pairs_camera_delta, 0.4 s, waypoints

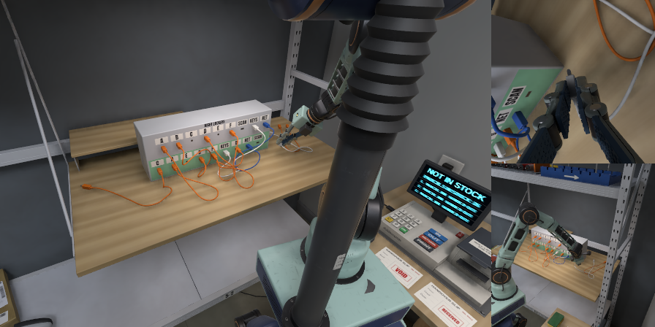R 149 -90 1078, -49 41 77, 84 44 31, 10. Camera 583, 4 -83 -56

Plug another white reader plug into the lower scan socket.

position x=-23 y=+14 z=-12 rotation rx=-3.4 ry=-17.1 rz=+20.9 grip=-10
